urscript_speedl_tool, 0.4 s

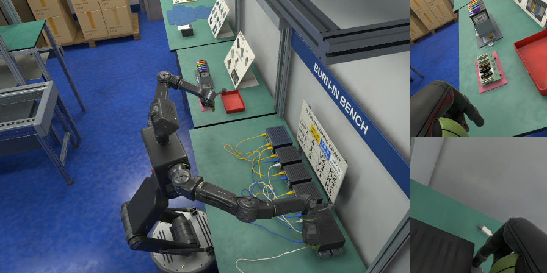R 388 1416 673, 10 99 -5, -1 -5 -100, 3, tips 11 33 124, 16 57 126, 7 45 63, -10 43 56, -22 42 50. L -62 1326 1597, 16 99 7, 37 0 -93, 9, tips 15 -30 124, 15 -64 125, 6 -43 74, -10 -41 66, -21 -39 60. Base. Camera 1498, -6 70 71, 100 8 0

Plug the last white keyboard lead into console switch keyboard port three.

speedl(in_tool([0.002, -0.001, 0.001, -0.01, 0.02, 0.01]), a=5) # right
rq_move(255) # right
set_thumb([0.003, 0.001, -0.003]) # right
set_index([0.000, 0.000, 0.000]) # right
set_middle([0.000, 0.000, 0.000]) # right
set_ring([0.000, 0.000, 0.000]) # right
set_little([0.000, 0.000, 0.000]) # right
speedl(in_tool([0.001, 0.001, 0.001, 0.00, 0.00, 0.00]), a=5) # left
rq_move(232) # left
set_thumb([0.000, 0.000, 0.000]) # left
set_index([0.000, 0.000, 0.000]) # left
set_middle([0.000, 0.000, 0.000]) # left
set_ring([0.000, 0.000, 0.000]) # left
set_little([0.000, 0.000, 0.000]) # left
set_base([0.000, 0.000, 0.000])
